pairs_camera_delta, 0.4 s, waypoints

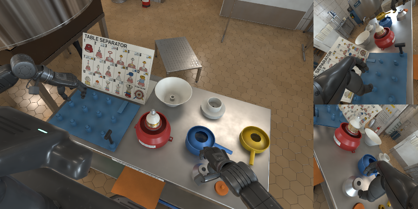R 193 238 712, 0 60 80, -14 -79 60, 52, tips 15 13 124, 24 80 125, 7 81 125, -10 41 66, -21 40 59. L -354 -33 796, -1 60 80, -92 30 -24, 42, tips 15 -18 125, 23 -75 126, 6 -75 125, -10 -40 66, -22 -39 59. Base. Camera 810, 1 -61 -79

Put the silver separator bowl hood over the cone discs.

R: position x=-7 y=+24 z=+25 rotation rx=-0.4 ry=-0.1 rz=+0.2 grip=+1 thumb thumb_x=+0 thumb_y=+0 thumb_z=+0 index index_x=+0 index_y=+0 index_z=+0 middle middle_x=+0 middle_y=+0 middle_z=+0 ring ring_x=+0 ring_y=+0 ring_z=-1 little little_x=+0 little_y=+0 little_z=-1 | L: position x=+0 y=+1 z=+0 thumb thumb_x=+0 thumb_y=+0 thumb_z=-1 index index_x=+0 index_y=+0 index_z=+0 middle middle_x=+0 middle_y=+0 middle_z=+0 ring ring_x=+0 ring_y=+0 ring_z=+0 little little_x=+1 little_y=+0 little_z=-1 | base forward=+0 left=+0 turn_left=+0.0
